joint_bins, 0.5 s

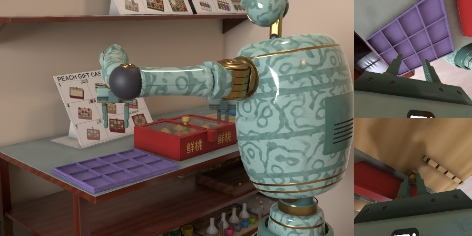R joints 107 43 -107 112 -120 90 -92, 475 -182 47, 0 0 -100, -71 -71 0, 17. L joints 111 77 -91 114 134 -117 32, 444 389 157, 0 -1 -100, -70 -72 1, 54. Torso joints 226. Base. Camera -762 1310 523, 69 -69 -22, -70 -71 0

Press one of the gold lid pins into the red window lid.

155 131 137 132 146 152 114 0 128 128 128 128 128 128 128 126 128 128 128 128
